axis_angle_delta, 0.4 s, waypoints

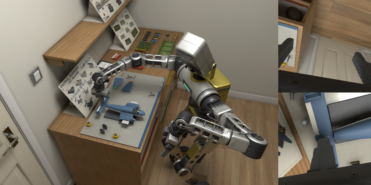R 587 -288 108, 0 0 -100, -82 57 0, 0. L 359 282 271, 29 -17 -94, 50 86 0, 110. Base. Camera 651 894 1228, -20 -71 -67, -95 30 -3

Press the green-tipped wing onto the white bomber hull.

right position: -0.1 -0.3 0.3; rotation: 0.01 0.01 1.00 1.7; gripper: 0.0
left position: 0.0 0.0 0.0
base: 0.0 0.0 0.0
